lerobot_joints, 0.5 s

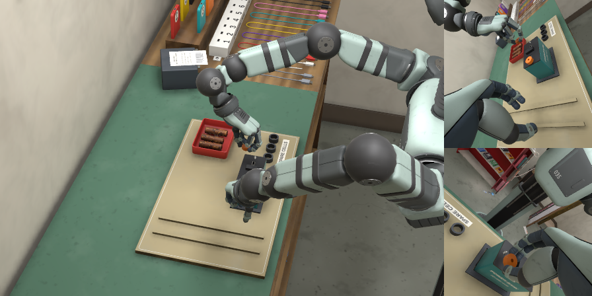R joints 114 -4 25 50 -24 -98 -126, 507 -45 989, 1 1 -100, -99 17 -1, 16, tips 13 25 104, 20 55 105, 5 53 104, -8 36 48. L joints 153 31 5 118 -5 -19 -67, 466 192 998, 1 0 -100, -56 83 0, 34, tips 13 -16 104, 20 -63 105, 5 -63 105, -8 -34 55. Torso joints 721. Base. Camera 265 1357 2236, 16 -73 -66, -97 -23 2
{"right_j1.pos": 113.6, "right_j2.pos": -4.3, "right_j3.pos": 25.0, "right_j4.pos": 50.5, "right_j5.pos": -23.7, "right_j6.pos": -98.2, "right_j7.pos": -125.6, "right_grip.pos": 20, "right_thumb_x.pos": 12.7, "right_thumb_y.pos": 25.4, "right_thumb_z.pos": 103.9, "right_index_x.pos": 19.6, "right_index_y.pos": 54.6, "right_index_z.pos": 105.0, "right_middle_x.pos": 5.1, "right_middle_y.pos": 53.5, "right_middle_z.pos": 104.5, "right_ring_x.pos": -8.2, "right_ring_y.pos": 35.7, "right_ring_z.pos": 47.7, "left_j1.pos": 153.5, "left_j2.pos": 30.7, "left_j3.pos": 5.0, "left_j4.pos": 117.9, "left_j5.pos": -5.2, "left_j6.pos": -19.4, "left_j7.pos": -67.3, "left_grip.pos": 42, "left_thumb_x.pos": 12.5, "left_thumb_y.pos": -16.1, "left_thumb_z.pos": 104.2, "left_index_x.pos": 20.0, "left_index_y.pos": -62.6, "left_index_z.pos": 105.3, "left_middle_x.pos": 5.3, "left_middle_y.pos": -62.6, "left_middle_z.pos": 105.1, "left_ring_x.pos": -8.2, "left_ring_y.pos": -34.1, "left_ring_z.pos": 55.1, "t1.pos": 721.1, "forward.pos": 0.0, "left.pos": 0.0, "turn_left.pos": 0.0}

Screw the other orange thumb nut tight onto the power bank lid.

{"right_j1.pos": 117.7, "right_j2.pos": -14.2, "right_j3.pos": 14.4, "right_j4.pos": 53.8, "right_j5.pos": -38.5, "right_j6.pos": -102.0, "right_j7.pos": -141.9, "right_grip.pos": 2, "right_thumb_x.pos": 13.6, "right_thumb_y.pos": 30.1, "right_thumb_z.pos": 102.4, "right_index_x.pos": 19.1, "right_index_y.pos": 50.7, "right_index_z.pos": 104.1, "right_middle_x.pos": 5.1, "right_middle_y.pos": 51.1, "right_middle_z.pos": 103.6, "right_ring_x.pos": -8.2, "right_ring_y.pos": 35.8, "right_ring_z.pos": 47.6, "left_j1.pos": 153.5, "left_j2.pos": 30.6, "left_j3.pos": 5.1, "left_j4.pos": 117.8, "left_j5.pos": -5.1, "left_j6.pos": -19.5, "left_j7.pos": -67.2, "left_grip.pos": 42, "left_thumb_x.pos": 12.3, "left_thumb_y.pos": -15.9, "left_thumb_z.pos": 104.2, "left_index_x.pos": 20.0, "left_index_y.pos": -62.1, "left_index_z.pos": 105.2, "left_middle_x.pos": 5.3, "left_middle_y.pos": -62.6, "left_middle_z.pos": 105.0, "left_ring_x.pos": -8.2, "left_ring_y.pos": -33.8, "left_ring_z.pos": 54.5, "t1.pos": 720.4, "forward.pos": -0.2, "left.pos": -0.1, "turn_left.pos": 0.0}
